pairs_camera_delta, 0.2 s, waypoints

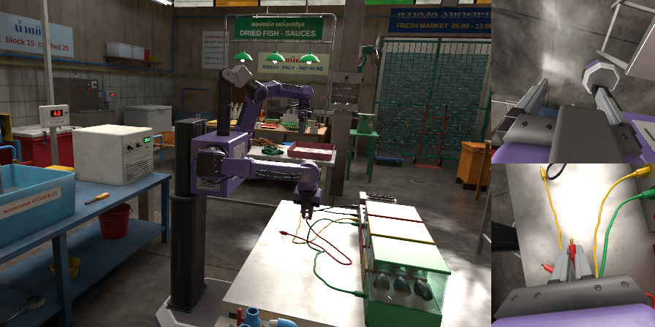R 233 194 1303, 11 77 63, 95 12 -30, 13. L 317 -181 1945, -5 97 22, -25 20 -95, 94. Base. Camera 1357, 5 -97 -22

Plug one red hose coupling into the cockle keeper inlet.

R: position x=+6 y=+0 z=-8 rotation rx=+2.9 ry=+13.1 rz=+1.5 grip=-13 | L: position x=+0 y=+0 z=-1 | base forward=+0 left=+0 turn_left=+0.0
